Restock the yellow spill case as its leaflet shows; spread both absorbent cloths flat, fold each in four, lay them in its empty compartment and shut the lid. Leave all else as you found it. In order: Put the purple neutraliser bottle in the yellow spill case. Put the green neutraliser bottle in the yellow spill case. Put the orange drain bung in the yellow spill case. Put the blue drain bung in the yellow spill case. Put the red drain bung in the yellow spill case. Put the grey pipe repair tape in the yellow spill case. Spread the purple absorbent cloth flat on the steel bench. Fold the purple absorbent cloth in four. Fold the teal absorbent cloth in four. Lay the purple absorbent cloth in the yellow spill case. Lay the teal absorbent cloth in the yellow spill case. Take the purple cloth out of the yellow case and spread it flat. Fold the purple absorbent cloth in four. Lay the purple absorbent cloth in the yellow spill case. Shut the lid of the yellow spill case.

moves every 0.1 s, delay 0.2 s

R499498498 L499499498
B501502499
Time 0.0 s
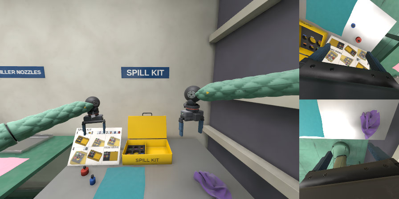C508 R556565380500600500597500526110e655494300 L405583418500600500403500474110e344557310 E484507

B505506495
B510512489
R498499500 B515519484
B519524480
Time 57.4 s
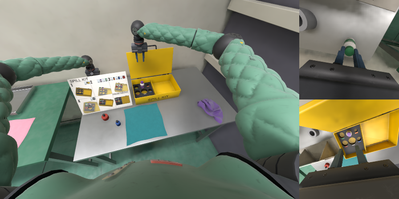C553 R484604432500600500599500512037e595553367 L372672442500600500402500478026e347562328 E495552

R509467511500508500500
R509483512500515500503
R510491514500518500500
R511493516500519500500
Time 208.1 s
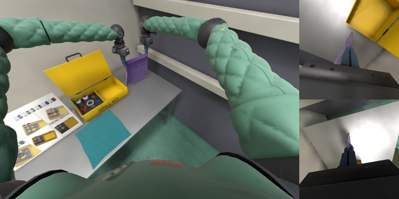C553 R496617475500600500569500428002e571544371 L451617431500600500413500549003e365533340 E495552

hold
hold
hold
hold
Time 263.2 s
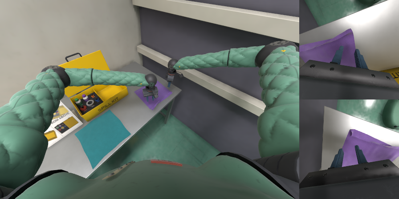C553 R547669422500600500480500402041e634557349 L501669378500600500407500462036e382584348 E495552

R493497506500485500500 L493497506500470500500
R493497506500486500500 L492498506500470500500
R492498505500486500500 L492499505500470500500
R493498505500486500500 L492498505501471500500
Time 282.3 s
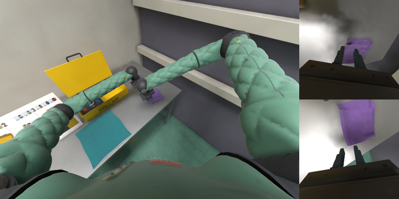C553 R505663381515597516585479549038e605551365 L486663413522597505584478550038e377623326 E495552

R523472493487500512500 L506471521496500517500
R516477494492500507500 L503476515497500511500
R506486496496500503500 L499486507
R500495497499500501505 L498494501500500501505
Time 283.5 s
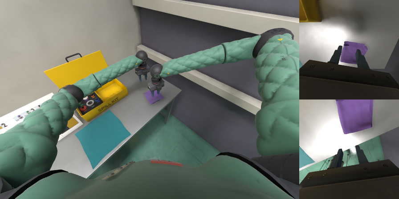C553 R512652378499600500586501550040e626548354 L487652421500600500586500551043e389609341 E495552

hold
R499499499 L499499499500500500494
hold
hold
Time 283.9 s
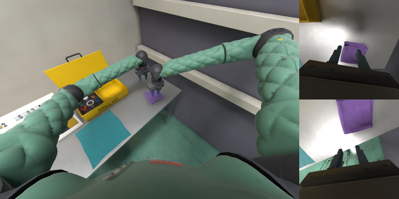C553 R512652378499600500586500550040e626548354 L487652421500600500586500551041e389608342 E495552

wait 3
B499500503
B497501513
B493503527
B490504541
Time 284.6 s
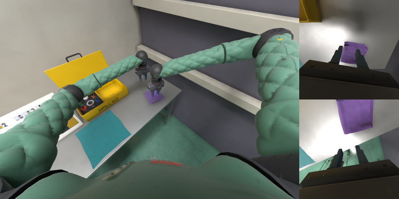C553 R512652378499600500586501550040e626548354 L487652421500600500586500550040e388608341 E495552

B487505552
B484506563
R499499498 B482507569
B481507576
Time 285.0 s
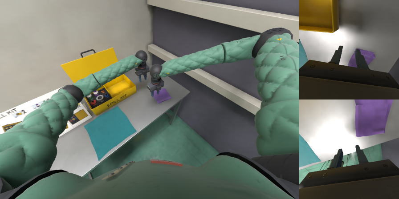C553 R511652377499600500586500550040e622548356 L486652421500600500586500551040e385608337 E495552

B481507576
B481506573
B482506569
B485506560
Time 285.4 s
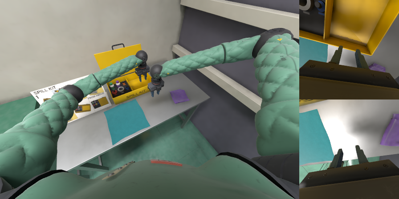C553 R512652378500600500586500550040e627548354 L487652421500600500586500551040e389608341 E495552

B488505549
B490504539
B494503524
hold
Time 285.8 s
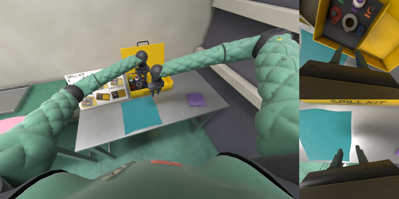C553 R512652378500600500586500550040e625548355 L488652421500600500586500551040e388609340 E495552

hold
hold
hold
hold
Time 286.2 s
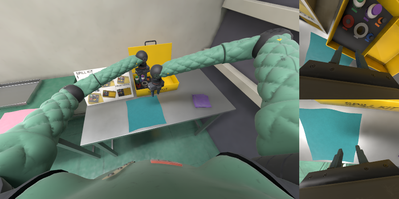C553 R512652378500600500586500550040e626548354 L487652421500600500586500551040e389609342 E495552

hold
hold
hold
hold
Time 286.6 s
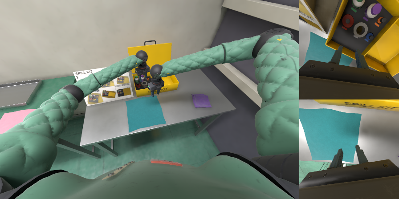C553 R512652378500600500586500550040e626548354 L487652421500600500586500551040e389608342 E495552

R500500498500508500500 L498500495500508500500
R500500498500517500504 L495500490500517500504
R500501497500524500500 L493501486500524500500
R501502497500527500500 L493502483500528500500
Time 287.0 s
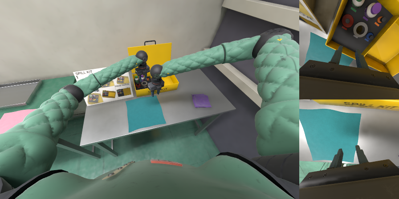C553 R512652378499600500590501543040e627549354 L487652420500600500590500544040e387608341 E495552

R502503496500529500500e499509501 L491504479500529500500
R502505496500529500500e499508501 L489504475500529499500
R503506495500530500500 L488506471500529499500
R503506495500530500500 L486506468500529500500
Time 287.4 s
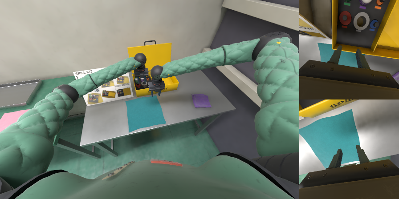C553 R513654377499600500600501505044e628551353 L483654413500600500600500505044e379606338 E495552

R503506495500529500500 L485506465500529500500
R504508494500529500500 L485508463499530500500
R504508495500529500500 L485508463499529500500
R504509494500530500500e500512499 L484508461500529500500
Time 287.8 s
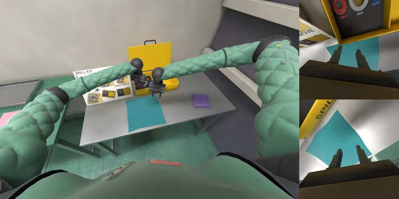C553 R515657375499600500591501458044e630555352 L477657398500600500591500458044e368605333 E495552

R504508494500529499500e501511499 L483508462500528500500
R504508494500529499505e501511499 L483509460500530500505
R505509494500528500500e501514498 L483510459499529500500
R505508494500529500500e504512497 L483509458499529500500
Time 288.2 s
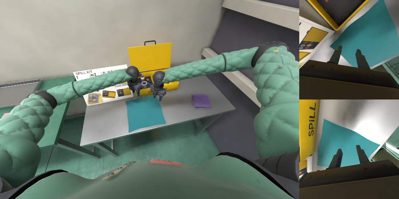C553 R517662373500600500564500423044e632560351 L470662382500600501564501423044e357604325 E495552

R505510494500529500500 L482510456499528500497
R505510493500526500497 L482509455500526500500
R505508494500517500500 L483508460500517500500
R504506495501508500500 L487506469500508500500
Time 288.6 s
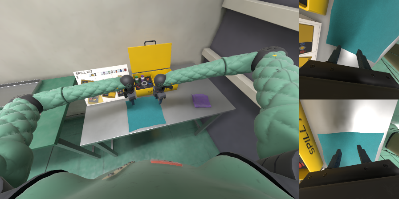C553 R519666371500600500531500405049e635565349 L463666366500600500532500405049e346601315 E495552

R502503497 L493504482
R501501498500500500500
hold
hold
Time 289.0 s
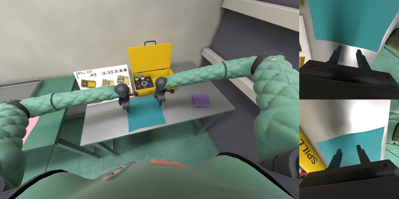C552 R520668370500600500520500402046e636567348 L458669356500600501520501402046e341601311 E495552

R500498499
hold
hold
hold
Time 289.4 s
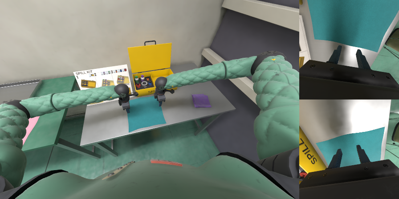C553 R520668370500600500521500402046e635567348 L458669356500600500521500402046e341601310 E495552

hold
R501514502500499500500 L500514502500499500500
R501530504500498500500 L499529506500498500500
R502537505500498500500e489519504 L499536507500498500500
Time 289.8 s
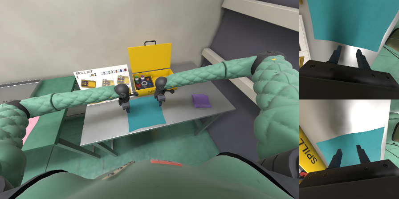C552 R520671371500600500521500402046e635568348 L458671356500600501521501402046e342602311 E495552

R501533506500498500500 L499533507500498500500
R501525503 L499525503
R501517500501499500500 L499517501
R501513499 L500513500
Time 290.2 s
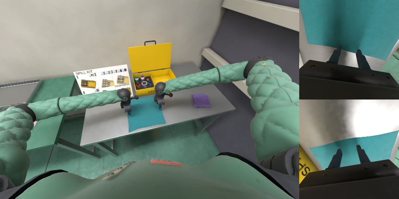C553 R521686373500600500524500403046e632575349 L458686359500600500524500403046e344608309 E495552

R500511499500500500495 L500511499500500500495
R500506500 L500506499
R500502500500501500488 L500502499500501500488
R500501499500502500500
